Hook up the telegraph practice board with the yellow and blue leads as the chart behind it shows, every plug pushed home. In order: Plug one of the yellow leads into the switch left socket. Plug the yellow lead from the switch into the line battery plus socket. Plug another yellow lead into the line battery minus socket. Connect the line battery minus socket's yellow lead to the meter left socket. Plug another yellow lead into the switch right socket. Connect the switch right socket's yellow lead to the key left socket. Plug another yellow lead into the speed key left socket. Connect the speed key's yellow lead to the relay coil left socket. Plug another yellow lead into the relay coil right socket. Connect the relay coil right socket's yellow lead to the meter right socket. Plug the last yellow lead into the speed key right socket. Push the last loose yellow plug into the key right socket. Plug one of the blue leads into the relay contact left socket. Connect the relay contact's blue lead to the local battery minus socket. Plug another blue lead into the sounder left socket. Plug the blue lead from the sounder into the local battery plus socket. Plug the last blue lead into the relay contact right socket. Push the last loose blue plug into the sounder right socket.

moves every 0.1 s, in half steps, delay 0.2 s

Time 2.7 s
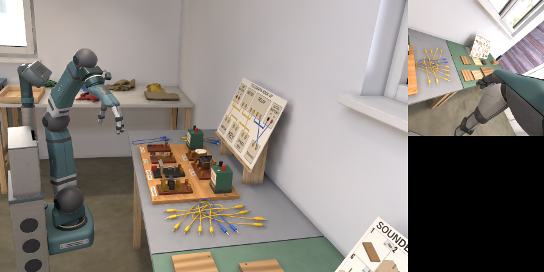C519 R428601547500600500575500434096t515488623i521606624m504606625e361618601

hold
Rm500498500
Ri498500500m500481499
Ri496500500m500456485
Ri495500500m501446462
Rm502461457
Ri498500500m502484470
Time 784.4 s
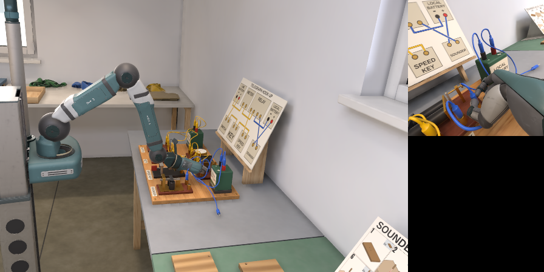C519 R513675629549551570581503441001t518535606i519558609m506545563e432568601

hold
R501512502
R501506502
R501502502
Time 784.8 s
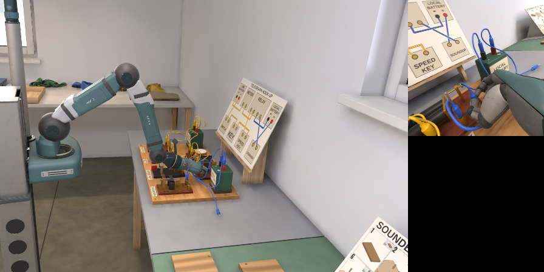C519 R513675629549551570581503441001t519535606i519558609m506545563e432568601

R501498502
R501496502
R501494502
hold
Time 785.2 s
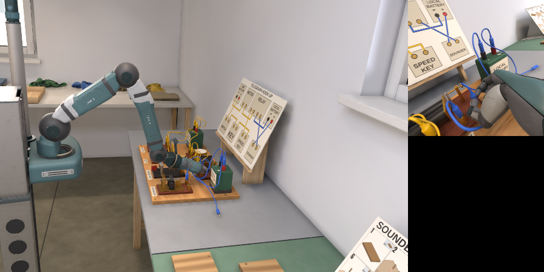C519 R513675629549552570581504441001t518536607i519558609m506545563e431567601

Rt503525482
hold
hold
Rt505523484i505477482m500500501
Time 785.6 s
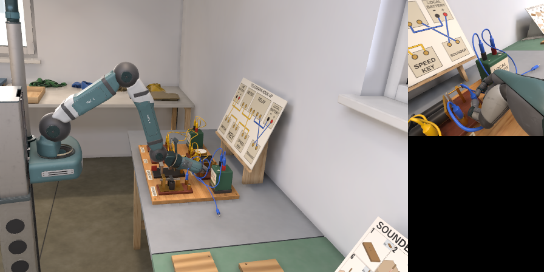C519 R513674630549552570581504441001t516536607i519558610m506545563e431567601

Rt503512492i502488490m500499505
Rt502498499i500502497m500499509
Rt501492501i499507498m500501507
Rt501491502i499508499m500501504
Rt500493501m500500502
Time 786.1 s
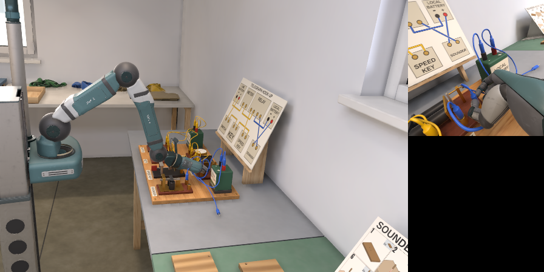C519 R513674630549552570581504441001t517535606i518558608m506544568e431567601

Rt500498499i500502500m500500502
Rt500501499m500500502
Rm500500501
Rm500499501
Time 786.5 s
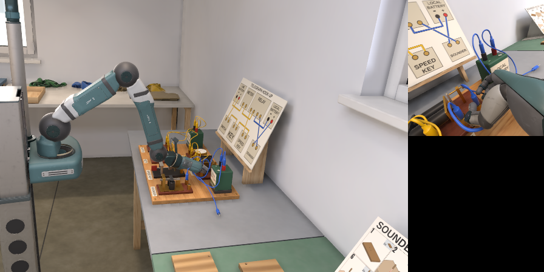C519 R513674630549552570581504441013t517528607i518566607m506545573e431567601

R494494494500502500500m500499501
R485478481
R478456469500504500500
R476432461497506499500
R477422449488504502500
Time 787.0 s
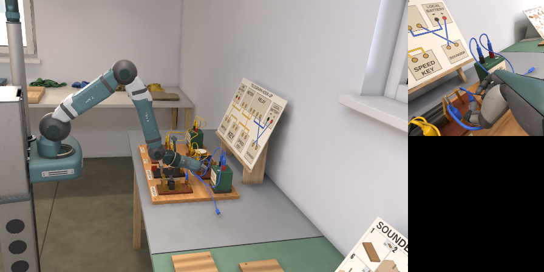C519 R511671627550552570580504440011t518529607i518566607m506544574e430564600

R477424437474500503500
R481438433463494504500
R488456436455488506500
R497470440449484507500
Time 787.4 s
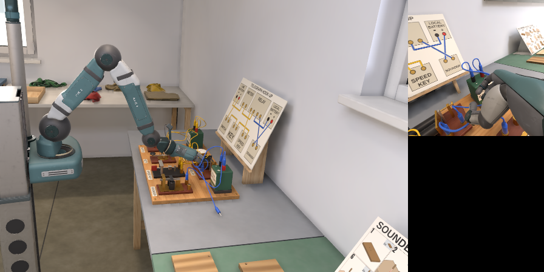C519 R506655615550561561579496439011t518529607i518566607m506544574e416551593

R503480443450480509500
R509490445451480511500
R512498446451478511500
R516506450454476511500
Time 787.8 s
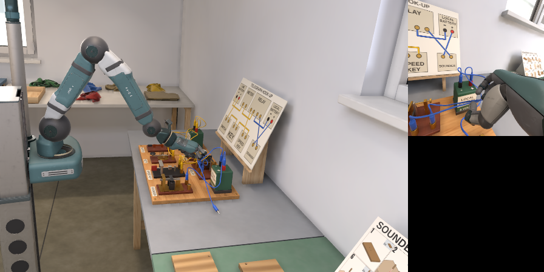C519 R505650601539583540587481454011t518529607i518566607m506543574e405544588

R521512450454474511500
R522520449455472513500
R527524449456472515500
R533530448458472514500
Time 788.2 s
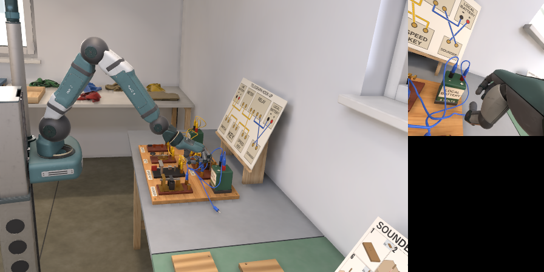C519 R508652589526595514595477479011t518529607i518566607m506543574e406544585

R538538448459470513500
R541548446462470514500
R548556442464470513500
R552558444470476512500
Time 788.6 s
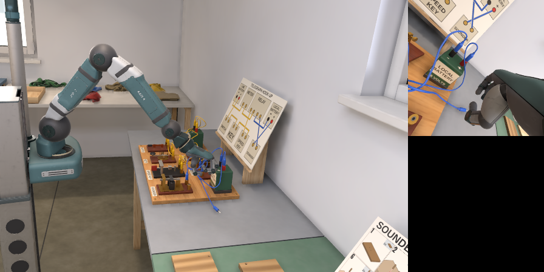C519 R515660577515598488599486508011t518529607i518566607m506543574e415549582

R548556451480484509500
R538546461489492504500
R528534471
R519522481499502498500
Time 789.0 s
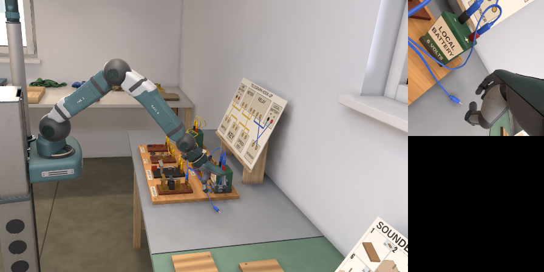C519 R526672566510595471597497525011t518529607i518566607m506543574e428561578

R512514489
R506508494
R504504498500500500500
hold
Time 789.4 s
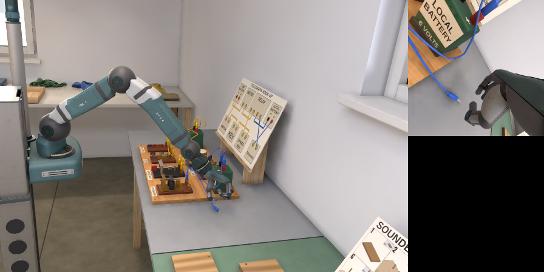C519 R530677562510595470597498524011t518529607i518566607m506543574e433567576

hold
hold
R495508507491490496500
R492516514482478492500
R492524518473470488500
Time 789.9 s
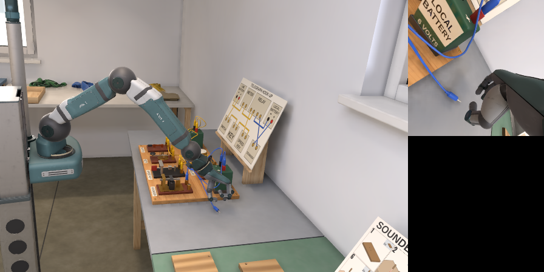C519 R530677562510595470597498524011t518529607i518566607m506543574e433568576

R491530521470468487500
R490538519471470489500
R491542516474474489500
R494536510485486492500
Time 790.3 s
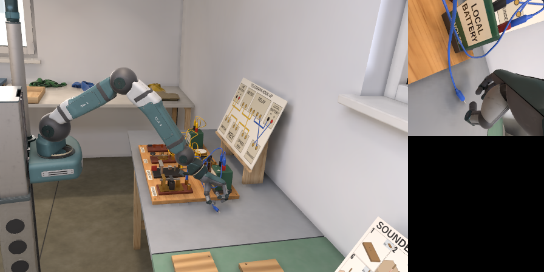C519 R529682565525587457590496544011t518529607i518566607m506543574e434569578

R500522504
R501514502500500500500
R500510500
hold
